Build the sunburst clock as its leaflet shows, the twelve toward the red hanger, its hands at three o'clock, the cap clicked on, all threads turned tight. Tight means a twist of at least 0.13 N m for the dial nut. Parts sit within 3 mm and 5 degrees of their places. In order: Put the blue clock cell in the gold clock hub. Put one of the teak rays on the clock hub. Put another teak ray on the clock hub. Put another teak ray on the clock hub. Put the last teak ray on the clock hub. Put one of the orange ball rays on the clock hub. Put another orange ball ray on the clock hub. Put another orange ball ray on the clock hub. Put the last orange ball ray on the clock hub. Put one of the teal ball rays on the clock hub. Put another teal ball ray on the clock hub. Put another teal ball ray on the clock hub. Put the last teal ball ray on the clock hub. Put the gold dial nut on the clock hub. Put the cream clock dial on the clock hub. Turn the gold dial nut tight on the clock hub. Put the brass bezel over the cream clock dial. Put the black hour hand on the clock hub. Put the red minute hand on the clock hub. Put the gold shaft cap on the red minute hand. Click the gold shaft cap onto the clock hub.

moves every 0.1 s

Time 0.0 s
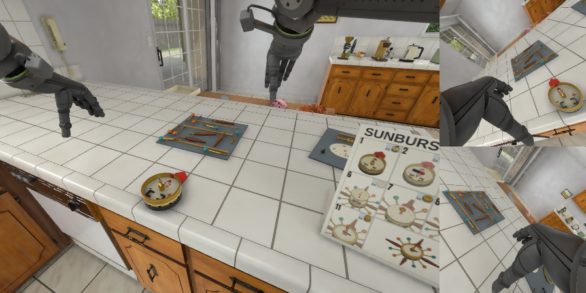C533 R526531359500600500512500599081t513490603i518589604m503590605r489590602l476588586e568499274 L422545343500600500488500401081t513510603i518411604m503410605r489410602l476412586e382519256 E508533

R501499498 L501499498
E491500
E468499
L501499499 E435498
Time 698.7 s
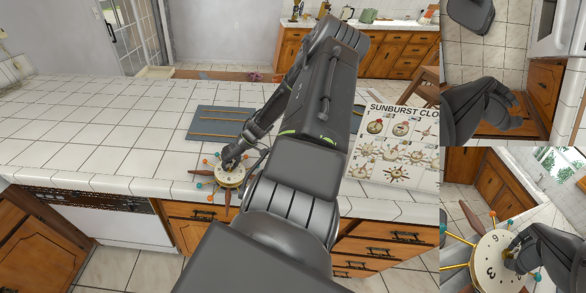C543 R506635366500600500402500481008t510525604i516554605m506537553r492536547l482535543e548526345 L343609111436544437467410471021t510482604i517453605m500444607r492466551l482469546e430547121 E438543

R501500499500520500500
R501500500500520500500t511520492
R501500500500521500500
R501499500500519500500t513521492
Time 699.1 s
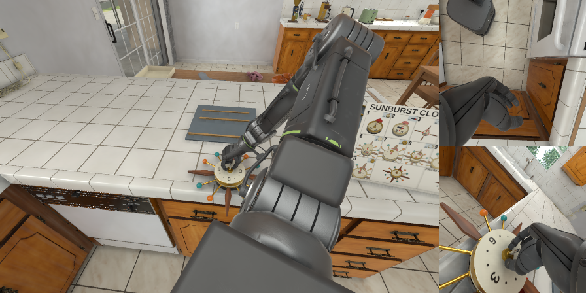C543 R506635366500600500400500503008t509525604i516554605m506537553r492536547l482535543e553526343 L343609111436544437467410471021t510482604i517453605m500444607r492466551l482469546e430547121 E438543

R501499500500514500500
hold
hold
hold
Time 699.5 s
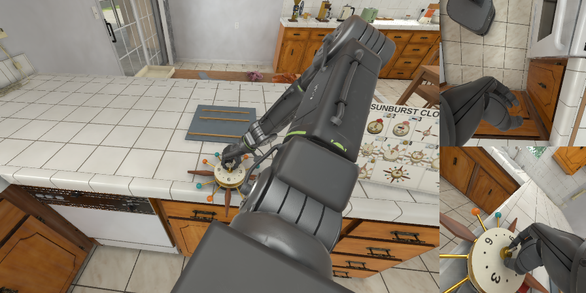C543 R506635366500600500401500515007t511526604i515554605m506537553r492536547l482535543e556526340 L343609111436544437467410471021t510482604i517453605m500444607r492466551l482469546e430547120 E438543

Rt512520492
hold
R501499498
hold
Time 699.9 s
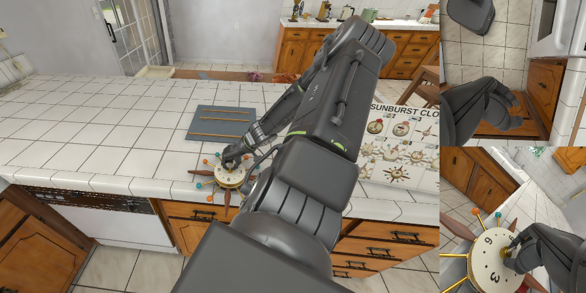C543 R507635367500600500401500516007t513526604i515553605m506537553r492536547l482535543e556527341 L343609111436544437467410471021t510482604i517453605m500444607r492466551l482469546e430547120 E438543

R500499498
hold
Rt509518493i501482493
Rt504508498i500492498
Rt500499500i500501500
hold
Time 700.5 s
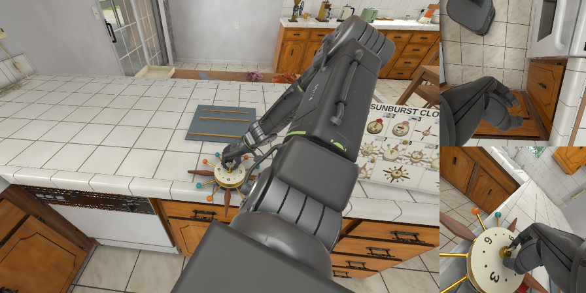C543 R507635367500600500401500516008t513525604i515554605m506537553r492536547l482535543e555527341 L343609111436544437467410471021t510482604i517453605m500444607r492466551l482469546e430547121 E438543

Rt501499500i501502500
Rt502498500i501502500
Ri501502500
Rt502499500
Ri500499500
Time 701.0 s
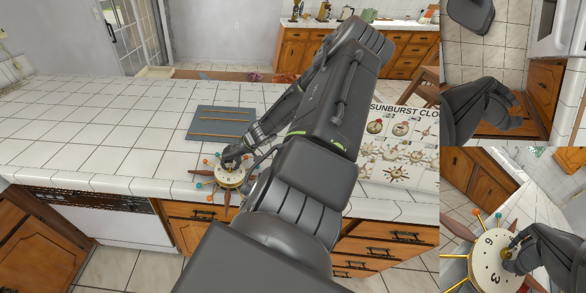C543 R506635367500600500401500515013t513522604i516556605m506537553r492536547l482535543e555527341 L343609111436544437467410471021t510482604i517453605m500444607r492466551l482469546e430547121 E438543

hold
Rt501500499
R501499499
R501499498
hold
R501499498t500501500
hold
